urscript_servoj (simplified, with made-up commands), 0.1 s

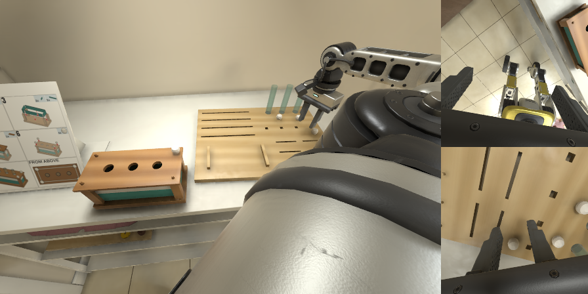R joints 92 121 -102 99 -92 81 -96, 169 -608 947, 0 1 -100, 97 -26 0, 35. L joints 145 40 -112 101 133 -98 56, 365 171 1253, 0 0 -100, 0 -100 0, 110. Torso joints 461. Base. Head -49 48. Camera 91 -60 1332, 44 -51 -74, -76 -65 0
right: servoj([1.6111, 2.1155, -1.7778, 1.7345, -1.6128, 1.4087, -1.6835])
right: rq_move(173)
left: servoj([2.5276, 0.6924, -1.9558, 1.7594, 2.3131, -1.7146, 0.9793])
left: rq_move(0)
set_torso([0.461])
set_base([0.000, 0.000, 0.0000])
set_head([-0.8583, 0.8397])

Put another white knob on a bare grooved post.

right: servoj([1.6318, 2.1147, -1.8149, 1.5755, -1.6093, 1.3786, -1.8547])
left: servoj([2.5267, 0.6935, -1.9568, 1.7631, 2.3113, -1.7119, 0.9805])
set_torso([0.463])
